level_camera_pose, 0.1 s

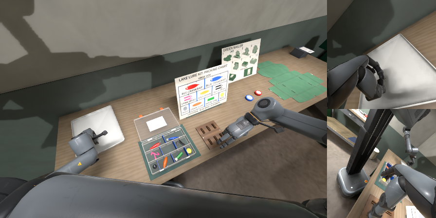R 332 575 220, -5 100 -5, -91 -7 -41, 96, tips 17 -13 122, 29 105 124, 6 107 125, -13 40 66. L -397 669 258, 0 100 1, 69 1 -72, 0, tips 17 -38 107, 24 -49 109, 6 -44 65, -14 -42 58. Base. Head 6 54. Camera 729, 0 81 58, 100 0 0
R583644305495600495409493459096t500500500i500500500m500500500r500500500 L401667315500600501569501428000t500500500i500500500m500500500r500500500 B500500500 E500500

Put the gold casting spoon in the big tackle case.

Ri501502499 L401666315500600501569500428000t501497499i500503498
